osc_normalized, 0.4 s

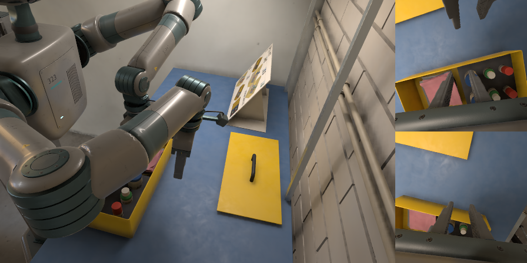R 534 -164 190, -9 2 -100, 1 -100 -2, 40. L 419 -107 161, 10 -2 -99, -21 -98 0, 39. Base. Camera 625 -689 765, -7 77 -63, 99 14 6

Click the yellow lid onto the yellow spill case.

[-0.050, -0.246, 0.240, 0.021, -0.048, 0.446, 0.38, 0.041, 0.017, -0.008, 0.008, 0.003, -0.042, 0.29, 0.000, 0.000, 0.000]
